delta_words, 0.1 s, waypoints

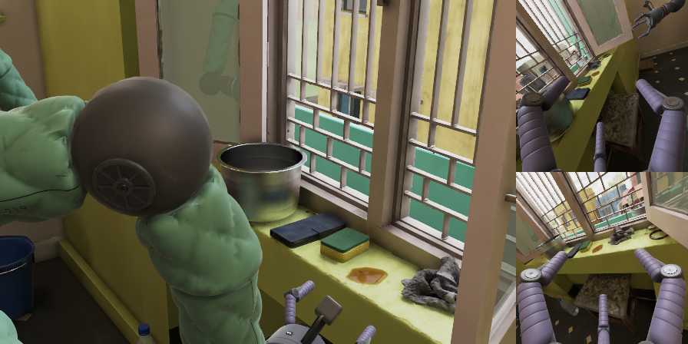R 103 487 703, 51 7 86, 86 -13 -50, 102. L -263 457 1193, 86 7 -50, -50 -3 -87, 102. Camera 619, 0 35 93, 100 0 0

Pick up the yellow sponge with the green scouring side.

R down 8 open 1 L down 8
